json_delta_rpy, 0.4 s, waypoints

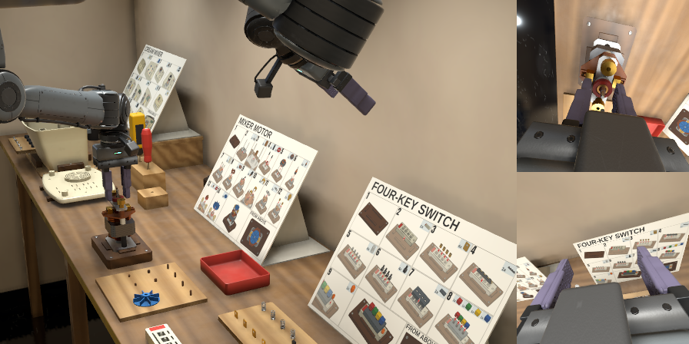R 471 -281 476, 74 -16 -65, -28 -95 -9, 94. L 369 347 156, -1 0 -100, 97 -24 -1, 33. Base. Camera -417 -1061 720, 63 72 -31, 75 -66 0

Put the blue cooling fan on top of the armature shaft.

{"right": {"position": {"x": 0.0, "y": -0.1, "z": 0.1}}, "left": {"position": {"x": -10.9, "y": -27.7, "z": 30.1}, "rotation": {"roll": 0.1, "pitch": -0.1, "yaw": -9.9}}}
